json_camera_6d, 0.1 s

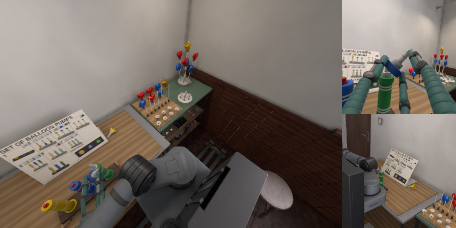R -351 290 529, -20 -92 32, 70 -37 -62, 58. Base. Camera 848, 0 -63 -78
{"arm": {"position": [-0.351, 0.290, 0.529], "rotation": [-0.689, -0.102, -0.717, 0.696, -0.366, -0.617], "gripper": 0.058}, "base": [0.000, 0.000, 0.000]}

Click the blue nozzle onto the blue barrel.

{"arm": {"position": [-0.387, 0.297, 0.515], "rotation": [-0.722, 0.158, -0.674, 0.565, -0.429, -0.705], "gripper": 0.019}, "base": [0.000, 0.000, 0.000]}
